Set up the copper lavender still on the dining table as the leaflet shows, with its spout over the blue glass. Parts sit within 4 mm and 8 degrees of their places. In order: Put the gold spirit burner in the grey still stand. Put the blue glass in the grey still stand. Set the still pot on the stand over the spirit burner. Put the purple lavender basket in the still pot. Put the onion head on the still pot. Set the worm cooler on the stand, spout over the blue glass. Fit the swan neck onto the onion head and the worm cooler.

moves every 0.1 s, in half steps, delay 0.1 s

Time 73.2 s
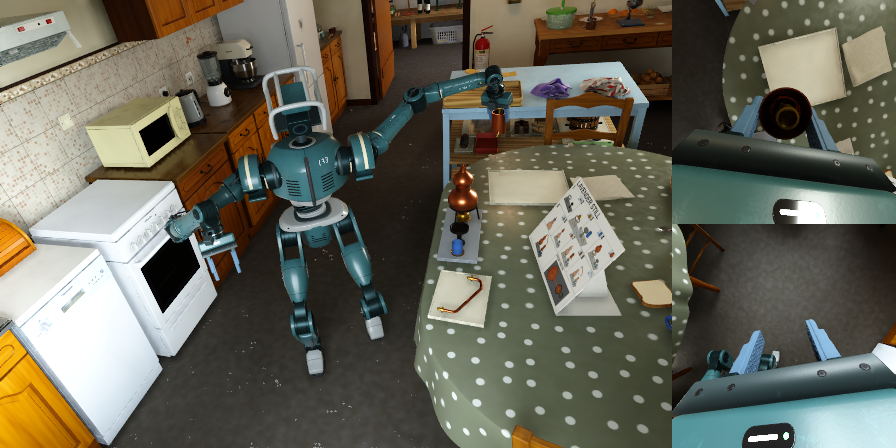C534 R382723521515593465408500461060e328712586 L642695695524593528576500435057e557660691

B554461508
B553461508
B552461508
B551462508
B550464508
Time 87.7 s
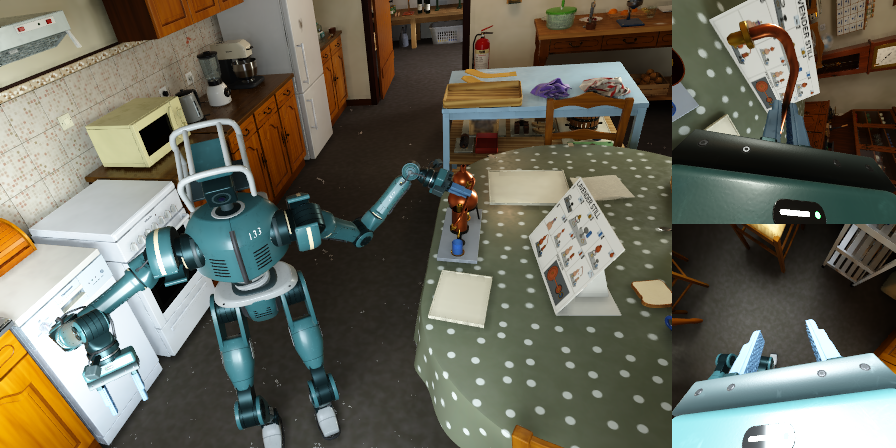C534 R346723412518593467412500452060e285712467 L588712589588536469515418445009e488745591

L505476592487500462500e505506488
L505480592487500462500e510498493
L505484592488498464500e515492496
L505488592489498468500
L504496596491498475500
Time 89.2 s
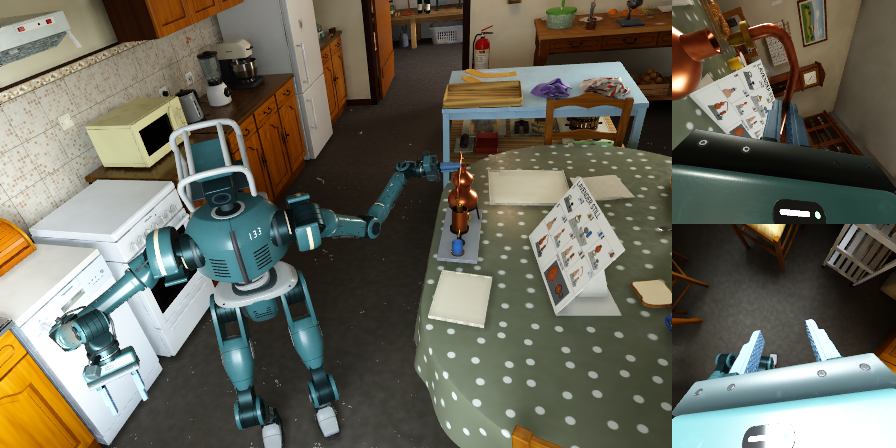C534 R346723412518593467412500452060e285712467 L590709633594489468475412459009e496737593

L506522500
L504522499
L502518499
L500516500
L498514501
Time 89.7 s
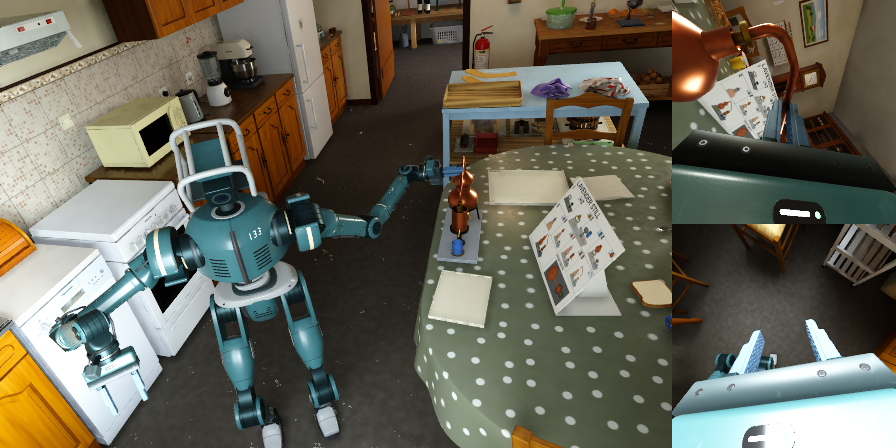C534 R346723412518593467412500452060e285712467 L592714633594489468475412460009e497737592

L500508500
hold
hold
L500502500500500500517
hold
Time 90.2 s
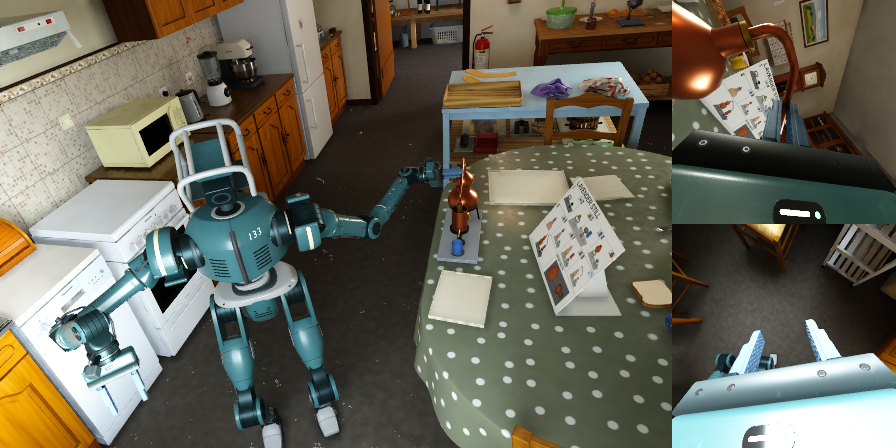C534 R346723412518593467412500452060e285712467 L592716633594488468475412460009e497738592

hold
hold
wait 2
L491500505
L474502509
L454504515e484516500
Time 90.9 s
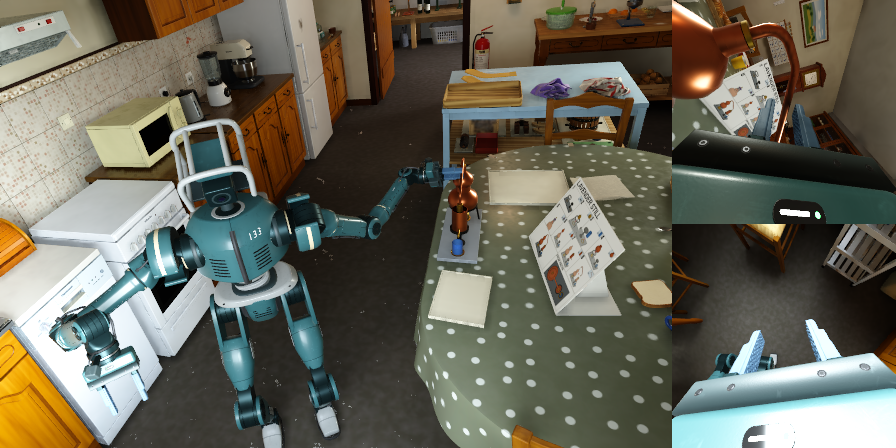C534 R346723412518593467412500452060e285712467 L592716634594488468475412460026e496738592

L441502520e490516492
L436500522e497512490
L436498522e502508491
L439496521e505502495
L448496516e505500496
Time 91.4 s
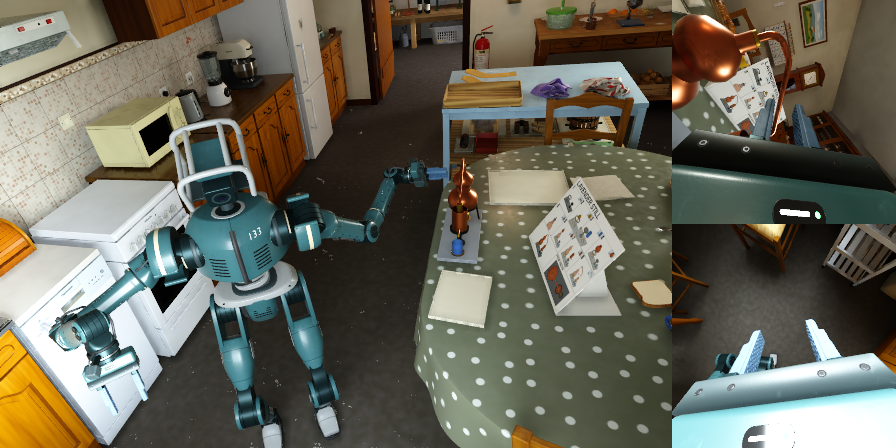C534 R346723412518593467412500452060e285712467 L576716639594488468475412460026e494742590

L466498512e504498499
L485498504
hold
L500500500
hold
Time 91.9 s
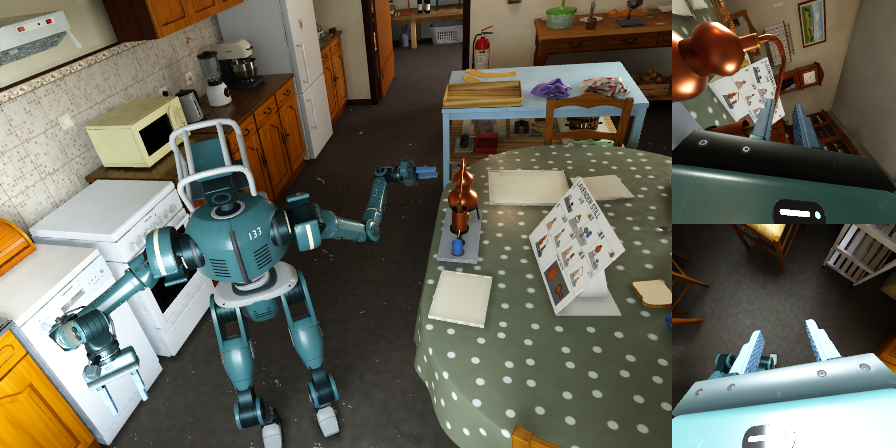C534 R346723412518593467412500452060e285712467 L568716641594488468475412460026e494742590

hold
hold
hold
hold
hold
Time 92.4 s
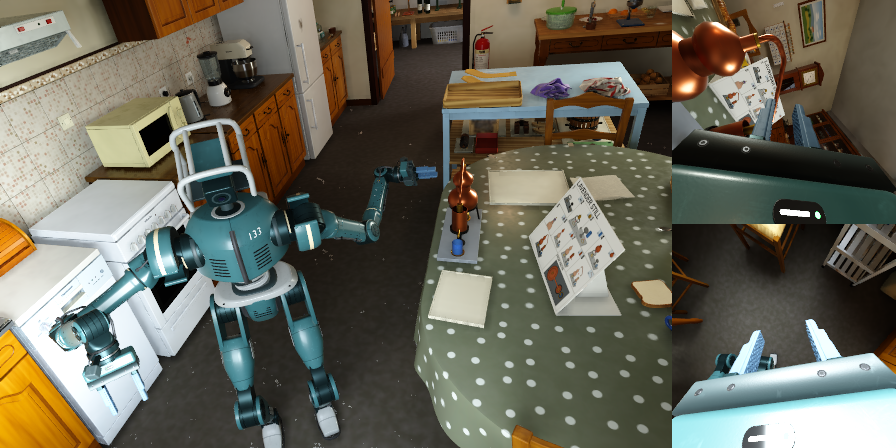C534 R346723412518593467412500452060e285712467 L568716641594488468475412460026e494742590

hold
hold
hold
hold
hold
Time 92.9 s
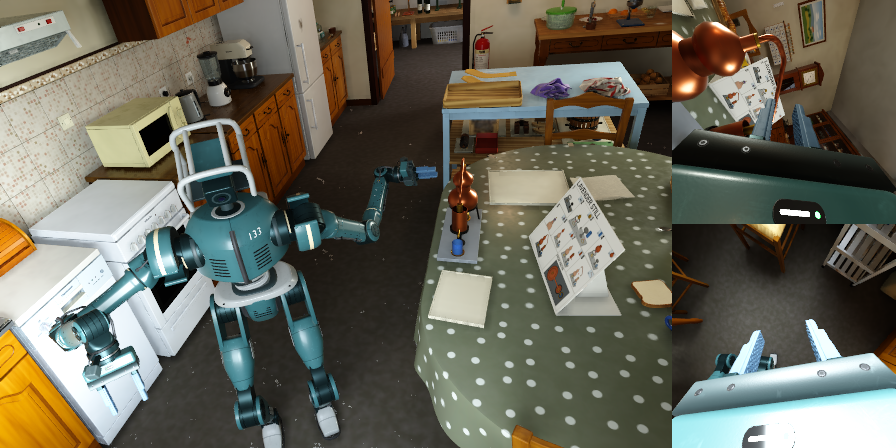C534 R346723412518593467412500452060e285712467 L568716641594488468475412460026e494742590

done
